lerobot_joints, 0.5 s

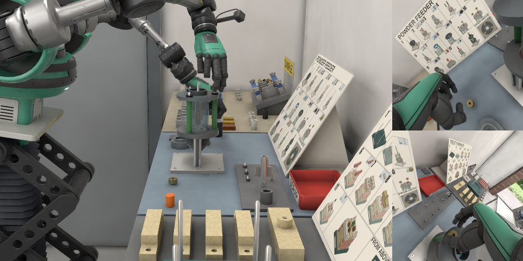R joints 120 1 -106 77 94 -111 145, 503 4 222, 0 2 -100, 23 -97 -2, 29, tips 26 21 125, 24 65 125, 6 66 125, -10 40 66, -22 39 60. L joints 112 64 -121 125 45 -57 77, 486 202 77, 1 1 -100, -100 2 -1, 13, tips 17 -27 107, 18 -67 107, 6 -44 74, -10 -40 66, -22 -39 60. Torso joints 225. Base. Camera 453 -1383 475, 0 97 -26, 100 0 1
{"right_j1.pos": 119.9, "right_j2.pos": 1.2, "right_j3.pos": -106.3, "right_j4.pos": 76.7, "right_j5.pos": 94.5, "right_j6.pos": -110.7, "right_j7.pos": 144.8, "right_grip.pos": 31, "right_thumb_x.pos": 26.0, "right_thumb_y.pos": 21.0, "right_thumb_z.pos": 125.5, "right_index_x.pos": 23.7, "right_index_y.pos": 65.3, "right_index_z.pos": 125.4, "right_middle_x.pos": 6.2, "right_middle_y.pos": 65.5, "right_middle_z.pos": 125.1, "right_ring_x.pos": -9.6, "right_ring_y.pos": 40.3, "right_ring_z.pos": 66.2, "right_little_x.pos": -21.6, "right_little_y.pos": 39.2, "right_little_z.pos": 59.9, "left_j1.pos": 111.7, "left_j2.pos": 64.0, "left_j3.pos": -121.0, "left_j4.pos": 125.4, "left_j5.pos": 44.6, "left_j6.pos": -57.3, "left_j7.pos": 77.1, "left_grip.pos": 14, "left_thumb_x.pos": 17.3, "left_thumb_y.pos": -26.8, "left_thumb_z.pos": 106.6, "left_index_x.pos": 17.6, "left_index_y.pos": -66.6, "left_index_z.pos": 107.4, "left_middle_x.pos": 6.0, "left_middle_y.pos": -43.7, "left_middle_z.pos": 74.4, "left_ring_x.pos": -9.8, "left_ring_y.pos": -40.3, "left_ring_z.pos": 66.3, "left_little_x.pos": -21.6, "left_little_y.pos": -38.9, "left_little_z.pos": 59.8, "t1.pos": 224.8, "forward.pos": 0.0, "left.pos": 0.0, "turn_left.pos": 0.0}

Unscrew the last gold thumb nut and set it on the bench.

{"right_j1.pos": 115.9, "right_j2.pos": -4.6, "right_j3.pos": -102.9, "right_j4.pos": 65.7, "right_j5.pos": 89.4, "right_j6.pos": -113.9, "right_j7.pos": 139.8, "right_grip.pos": 22, "right_thumb_x.pos": 12.8, "right_thumb_y.pos": 29.9, "right_thumb_z.pos": 124.0, "right_index_x.pos": 23.7, "right_index_y.pos": 65.0, "right_index_z.pos": 125.4, "right_middle_x.pos": 6.1, "right_middle_y.pos": 65.2, "right_middle_z.pos": 125.4, "right_ring_x.pos": -9.7, "right_ring_y.pos": 40.3, "right_ring_z.pos": 66.5, "right_little_x.pos": -20.9, "right_little_y.pos": 39.2, "right_little_z.pos": 59.7, "left_j1.pos": 112.2, "left_j2.pos": 64.3, "left_j3.pos": -120.8, "left_j4.pos": 125.6, "left_j5.pos": 45.1, "left_j6.pos": -57.5, "left_j7.pos": 76.8, "left_grip.pos": 14, "left_thumb_x.pos": 17.3, "left_thumb_y.pos": -26.3, "left_thumb_z.pos": 106.3, "left_index_x.pos": 17.4, "left_index_y.pos": -66.8, "left_index_z.pos": 107.2, "left_middle_x.pos": 6.0, "left_middle_y.pos": -43.8, "left_middle_z.pos": 74.8, "left_ring_x.pos": -10.6, "left_ring_y.pos": -40.4, "left_ring_z.pos": 65.9, "left_little_x.pos": -21.4, "left_little_y.pos": -38.9, "left_little_z.pos": 59.9, "t1.pos": 221.7, "forward.pos": -0.4, "left.pos": -0.2, "turn_left.pos": -0.1}
